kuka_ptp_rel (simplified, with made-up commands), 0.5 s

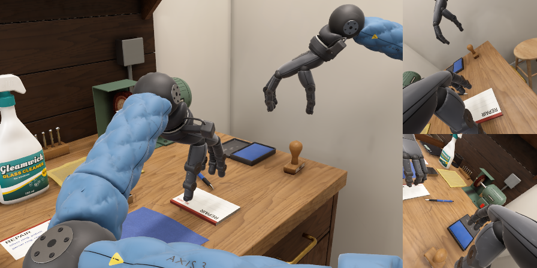R joints 103 65 -70 110 -97 77 -154, 559 -300 155, 0 0 -100, 94 34 0, 73, tips 16 2 124, 28 91 124, 6 91 125, -17 92 121. L joints 90 23 -66 90 88 -72 -14, 560 3 77, 1 -1 -100, -22 98 -2, 90, tips 17 7 124, 28 -100 125, 6 -100 125, -17 -100 121. Torso joints 242. Camera 108 478 424, 65 -68 -36, -73 -69 -2

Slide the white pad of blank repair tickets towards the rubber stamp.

R: GRIP(73.1)
L: PTP_REL {A1 -1.38, A2 -5.51, A3 -0.22, A4 -6.79, A5 4.09, A6 -1.92, A7 -13.09}
L: GRIP(89.5)
